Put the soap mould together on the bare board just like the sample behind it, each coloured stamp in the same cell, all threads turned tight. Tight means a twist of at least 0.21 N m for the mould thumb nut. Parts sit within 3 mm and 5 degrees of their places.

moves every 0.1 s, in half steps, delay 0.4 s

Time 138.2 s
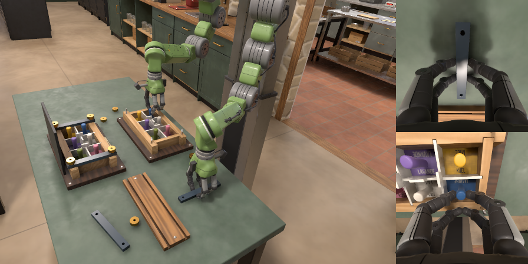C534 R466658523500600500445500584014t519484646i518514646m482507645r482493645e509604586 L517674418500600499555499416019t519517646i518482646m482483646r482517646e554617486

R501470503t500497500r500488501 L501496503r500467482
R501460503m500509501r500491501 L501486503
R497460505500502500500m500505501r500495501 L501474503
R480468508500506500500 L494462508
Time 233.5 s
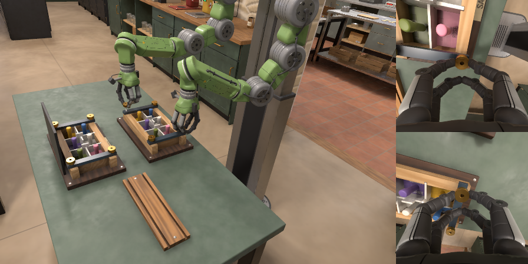C534 R438651521500600501424500565018t518483646i518518646m482505643r482494642e502592566 L501656481500600500575500566018t519517645i518482645m482495640r482506640e572617502

L483498503500624500500
L484498509500626500500t500478490i500536481m500519489r500481489
L487498513500624500500
L490498515500624500500t500479490i500534483m500518490r500482490
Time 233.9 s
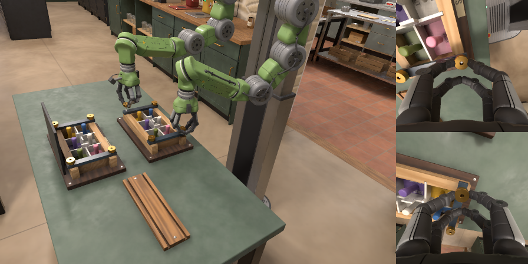C534 R439651521500600500424499565018t518483646i518518646m482505643r482494642e502592566 L499656480500600500598500519018t519515645i518482646m482495641r482505641e570616501

L492498519500624500500
L497498522500624500500t500480491i500532484m500517491r500484491
L501498523500624500500
L505498521501624498500i500531485m500516492r500485492
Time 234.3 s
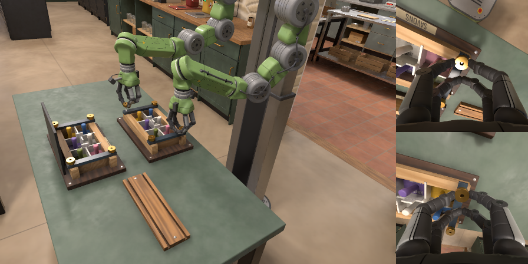C534 R439651521500600501424500565018t518483646i518518646m482505643r482494642e502592566 L496655481500600499578500438018t518516645i518482646m482495641r482505641e567613501

L510500521501624498500i500530485
L514498519500626500500t500480491m500515492
L518498517500624500500i500529486r500486492
L520498513500624500500
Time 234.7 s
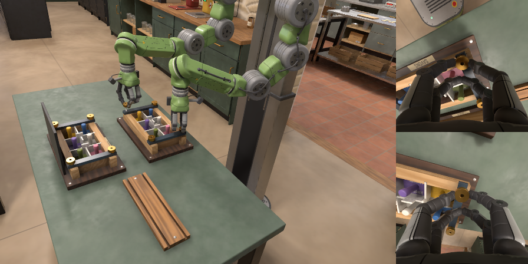C534 R439651521500600501424500565018t518483646i518518646m482505643r482494642e502592566 L494655484500600499504499400018t518517646i518483646m482495641r482505641e567611502

L522500510500624500500t500481492i500527487m500514493r500487493
L523500506500624500500m500513493
L525500502501624498500
L524498497501624498500r500488494
